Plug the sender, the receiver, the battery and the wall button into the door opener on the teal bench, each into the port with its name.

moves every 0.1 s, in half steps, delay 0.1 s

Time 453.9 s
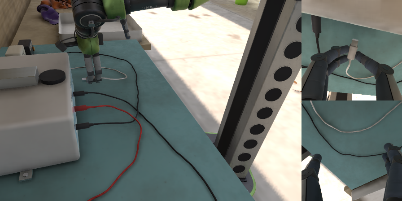C535 R465568453497600498402498519126t500425646i512574647m488574647e527492492 L460586400501600502458498591009t500514644i512488646m488486646e549507400

L475498496493496501500
L473498495
L473498495496498500500
L476498494
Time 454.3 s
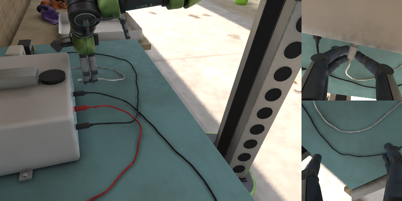C535 R465568453497600498402497519126t500425646i512574647m488574647e527492492 L456586399501600499457501590010t500514644i512488646m488486646e544505399

L481498497
L486498497
L490498497
L490496497
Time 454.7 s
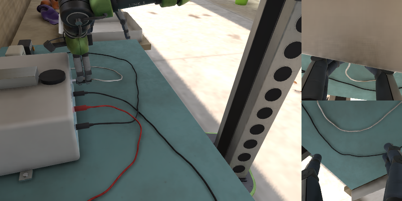C535 R465568453497600498402497519126t500425646i512574647m488574647e527492492 L453586398502600499457502590010t500514644i512488646m488486646e541504399

hold
hold
hold
L491498500t500479490i500518492m500521491
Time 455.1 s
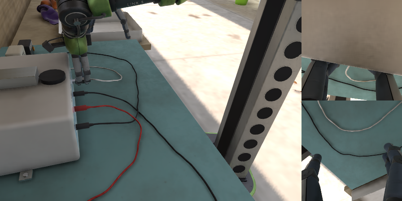C535 R466567453497600498402497519126t500425646i512574647m488574647e527492492 L452586398502600499457502590010t500514644i512488646m488486646e540503398

L491498500499500502500t500474486i500522489m500524488
L486496497498500504500i500523489m500525488
L480494494
L474492493497500505500t500474486
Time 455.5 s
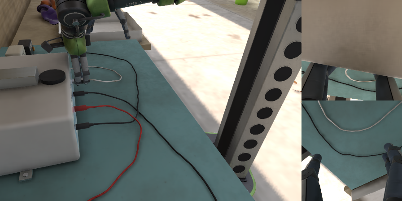C535 R466567453497600498402497519126t500425646i512574647m488574647e527492492 L452586398502600498457502590009t500513644i512488646m488486646e539503398

L469492490
L469492490
L474492493499500506500t500473484m500524488
L474492493
